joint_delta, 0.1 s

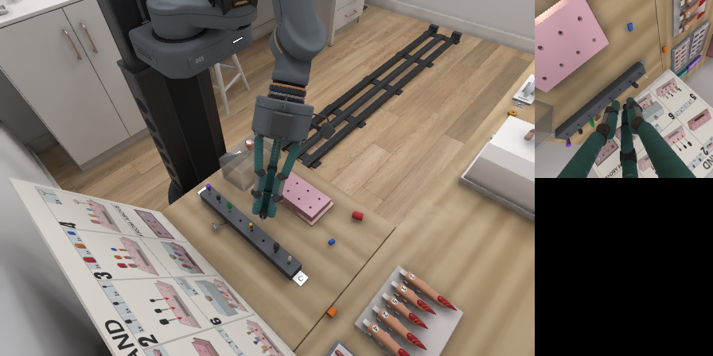R joints -30 51 34 122 -107 30 147, 562 -200 94, 24 -56 -79, 97 20 16, 17. Torso joints 713. Base. Camera 805 -410 577, -46 42 -78, 71 70 -4

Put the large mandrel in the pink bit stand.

R460507522520381578448492
